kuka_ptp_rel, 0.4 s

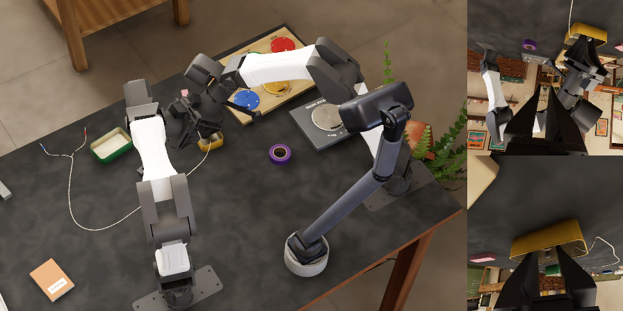R joints 40 36 84 33 77 -27, 430 32 16, 20 47 -86, -94 34 -3, 30. L joints 16 -11 114 49 39 -58, 319 115 171, 8 -83 -55, 100 7 4, 15. Camera -672 563 1595, 51 -29 -81, -49 -87 0

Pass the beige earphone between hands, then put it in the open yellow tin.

R: PTP_REL {A1 0.00, A2 -0.72, A3 0.24, A4 0.10, A5 0.00, A6 0.00}
R: GRIP(29.8)
